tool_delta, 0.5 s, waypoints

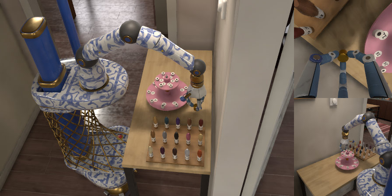R 143 1185 1046, 1 100 1, -16 0 99, 24, tips 0 -20 146, 17 11 147, -17 10 146. Base. Camera 2070, -6 73 68, 100 9 0

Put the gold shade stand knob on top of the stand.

R542554407501500462485t500517492i480487488m519489489 B500500500
